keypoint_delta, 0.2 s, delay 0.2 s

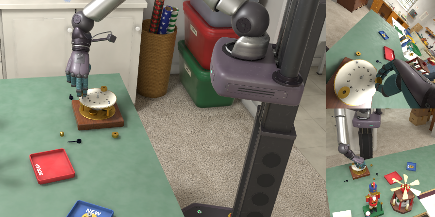R -185 868 1427, 0 100 0, 4 0 -100, 14, tips 14 31 124, 23 59 126, 6 61 125, -10 43 56, -22 42 51. Base. Camera 977, 6 54 84, 99 -11 0

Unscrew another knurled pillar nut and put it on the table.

R500495500501501486500501513t503517495i498491497m500492496r500500500l501500500
